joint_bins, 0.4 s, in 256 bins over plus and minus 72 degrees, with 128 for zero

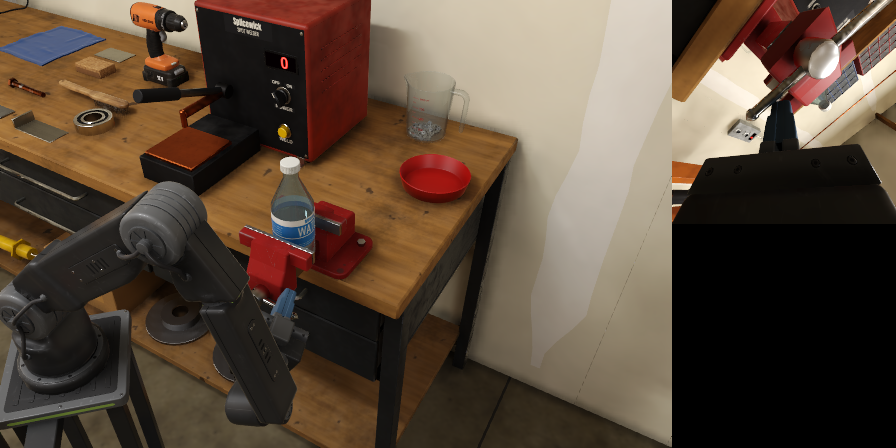R joints 32 46 117 89 101 -135, 357 -13 72, 45 87 18, -82 33 47, 0. Camera 277 -686 767, 19 76 -62, 97 -24 0

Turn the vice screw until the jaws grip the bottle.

128 132 126 128 128 126 0
